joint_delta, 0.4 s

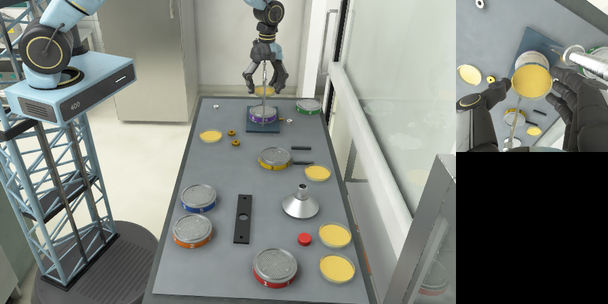R joints -41 43 9 96 -9 43 9, 544 513 155, -1 -2 -100, 71 70 -2, 80, tips 0 -53 176, 30 42 178, 0 50 178, -30 41 178. Torso joints 652. Base. Camera 1009 -757 787, -36 74 -57, 90 43 -1

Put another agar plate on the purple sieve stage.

R493555489503491438508485t500506500i500499500m500492500r500499500 B500500500
